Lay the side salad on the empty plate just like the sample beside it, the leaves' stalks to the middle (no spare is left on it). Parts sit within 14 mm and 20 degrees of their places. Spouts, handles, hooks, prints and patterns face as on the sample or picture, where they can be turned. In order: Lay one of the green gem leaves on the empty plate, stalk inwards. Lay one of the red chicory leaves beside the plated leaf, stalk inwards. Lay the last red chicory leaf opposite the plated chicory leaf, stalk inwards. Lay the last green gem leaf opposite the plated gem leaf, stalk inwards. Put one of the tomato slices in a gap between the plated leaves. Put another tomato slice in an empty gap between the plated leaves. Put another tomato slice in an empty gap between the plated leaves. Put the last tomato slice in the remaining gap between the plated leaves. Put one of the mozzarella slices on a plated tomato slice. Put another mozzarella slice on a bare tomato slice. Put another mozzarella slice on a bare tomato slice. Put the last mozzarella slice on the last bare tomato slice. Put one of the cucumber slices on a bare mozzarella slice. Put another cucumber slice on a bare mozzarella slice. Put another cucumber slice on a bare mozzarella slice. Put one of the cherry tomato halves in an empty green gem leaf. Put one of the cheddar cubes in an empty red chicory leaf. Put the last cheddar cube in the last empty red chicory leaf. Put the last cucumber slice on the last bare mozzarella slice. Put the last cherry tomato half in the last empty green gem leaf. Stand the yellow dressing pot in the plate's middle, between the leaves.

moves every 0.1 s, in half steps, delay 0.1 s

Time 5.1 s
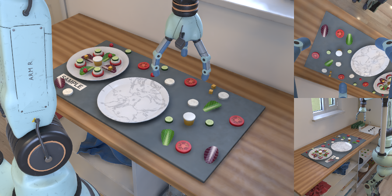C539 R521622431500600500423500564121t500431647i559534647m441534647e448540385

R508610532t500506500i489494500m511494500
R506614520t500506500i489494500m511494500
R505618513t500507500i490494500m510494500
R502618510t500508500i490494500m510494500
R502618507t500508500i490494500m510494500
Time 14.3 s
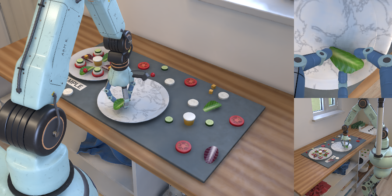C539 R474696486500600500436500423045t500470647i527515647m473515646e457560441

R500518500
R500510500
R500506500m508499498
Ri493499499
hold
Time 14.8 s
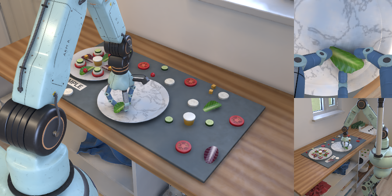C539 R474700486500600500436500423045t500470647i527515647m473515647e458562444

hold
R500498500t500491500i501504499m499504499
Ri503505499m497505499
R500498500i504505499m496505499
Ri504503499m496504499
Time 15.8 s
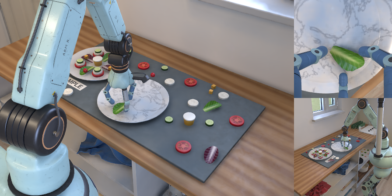C539 R473697486500600500436500423063t500461647i534520647m466520646e458561443

R439458539500526500500
R415472555500538500500
R400490565500544500500
R392498571500546500500
R392498571501546501500
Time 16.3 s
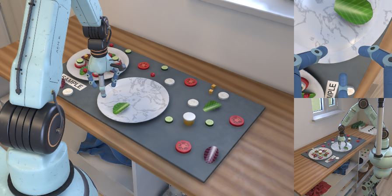C539 R453690499501600500415500447063t500461647i534520647m466520646e447559444

R390500570501548501500
R390500570500550503500
R392500571500548503500
R393500570501546501500
R400504565501544501500
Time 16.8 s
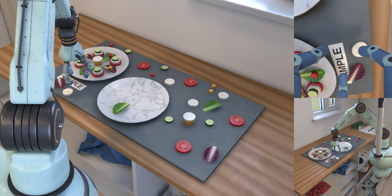C539 R423689519501600499401500489063t500461647i534520647m466520646e433567455

R408510559501542501500
R436520542501530501500
R464528524501518501500
R485520510
R497506503501502501500
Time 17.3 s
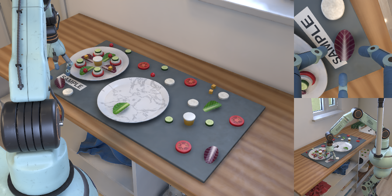C539 R404694531501600499402501518063t500461647i534520647m466520646e422578463

hold
hold
hold
hold
R498512496
R497524492
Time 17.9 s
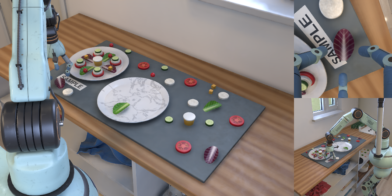C539 R404694531500600500402500518063t500461647i534520647m466520646e422578464

R498534493
R500538497
R501530501
R500516503
hold
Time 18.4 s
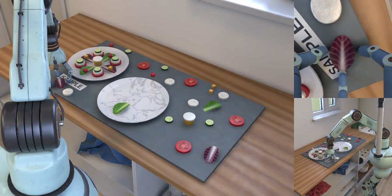C539 R404702530500600500402500518063t500461647i534520647m466520646e421582466

hold
Ri500501500
hold
Rt500506499i496498500m504498500
R500498500
R500494500
R500494500t500504500i496498500m504497500
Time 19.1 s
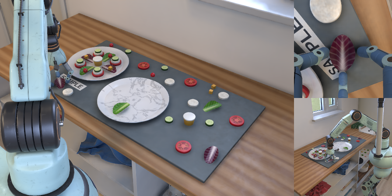C539 R404702530500600500402500518055t500466646i531518646m469518646e421582466

Rt500504500i496498500m504497500
Ri496498500m504498500
Rt500501499i497498499m502499499
hold
Rt500503499i497497499m502499499
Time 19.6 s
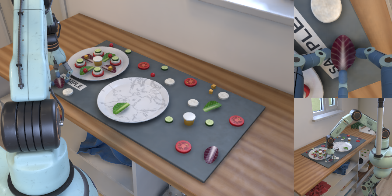C539 R404702530500600500402500518047t500468646i528517646m473515646e421582466

hold
R500498500
R500490500
R501480499500504500500
R510462495500518500500
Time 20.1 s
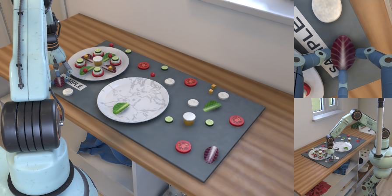C539 R404700530500600500402500519046t500469646i528517646m475515645e421581466

R522450491500534500500
R545456485500556500500
R566466477500576500500
R576480472499584501500
R580488471499586501500
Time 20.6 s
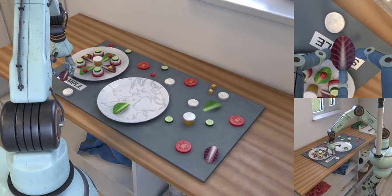C539 R415690526500600500423500563046t500469646i528517646m475515645e427573460

R581496472500586500500
R578500472500584500500
R580500471500586500500
R581500472500586500500
R578500472499584499500
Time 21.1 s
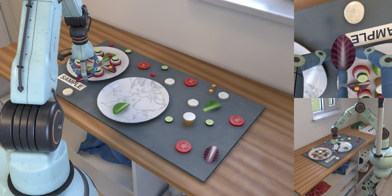C539 R438689518500600501495499600046t500469646i528517646m475515645e438567454

R578500472499584499500
R580500471500586500500
R581500472500586500500t500502500i498496499
R581504472500584500500
R576508472500580500500
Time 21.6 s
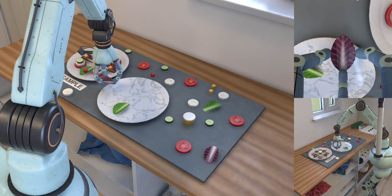C539 R460689510500600500569500572046t500469646i528517646m475515645e448564450

R559518478500566500500
R538524486499546499500
R517518494499524499500
R504506498
hold
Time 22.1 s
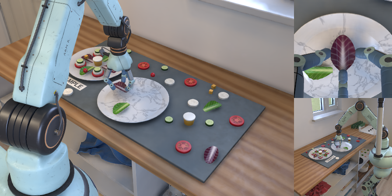C539 R471693506500600500594500535046t500469646i528516646m475515645e455566449

hold
R501512501
R501524501500498500500
R501526501
R500522500
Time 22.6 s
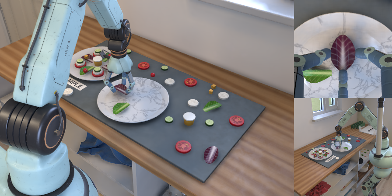C539 R472696506500600500593500536046t500469646i528516646m475515645e456567451

R500518500
R500512500
hold
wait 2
Rt500501500i499498500
R500498500t500500501i499500500
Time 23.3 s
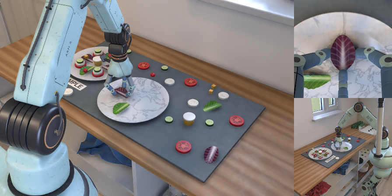C539 R472700506500600500593500536046t500469646i528516646m475515645e457570453

Rt500498500i502501500m498501500
R500496500t500496500i504502500m496502500
R500484500500502500500t500493500i506503500m493504501
R504468496500506500500t500494500m494504501
R525458474500524500500m495503501
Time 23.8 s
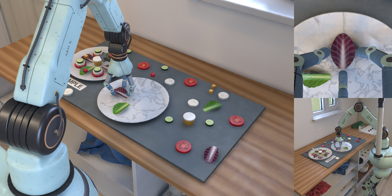C539 R472698506500600500594500535054t500464647i532518647m472516646e456569452

R549460450500544500500
R571474430500560500500m498501500
R585488415500574500500
R591496410500580500500
R589498411500578500500
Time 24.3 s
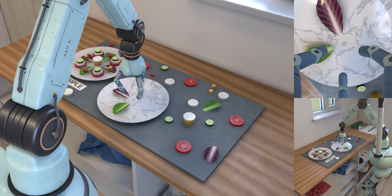C539 R484690494500600500600500498062t500461647i534520647m467519646e461561440

R589500408500578500500
R591500410499578499500
R591500410499580499500
R589502408497580500500
R589502408497578500500
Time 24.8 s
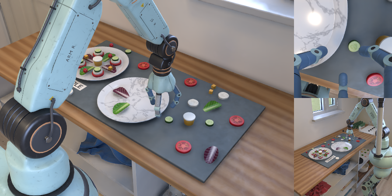C539 R511690466500600501565501424063t500461647i534520647m466520646e472559428

R591500410499578499500
R591500412499578499500
R589502411499578499500
R587506414499574499500
R577510424499566499500
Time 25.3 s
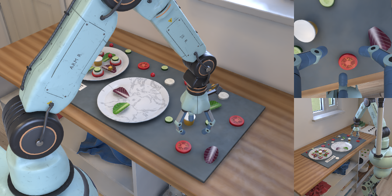C539 R536690442499600500495500400063t500461647i534520647m466520646e485561418

R554522446499550499500
R529530472500530497500
R514522488500514497500
hold
hold
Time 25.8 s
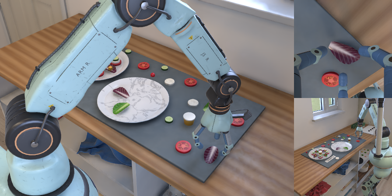C539 R549695429500600500456500410063t500461647i534520647m466520646e494567413

hold
R500512503500498500500
R502524504
R503530503
R501530501
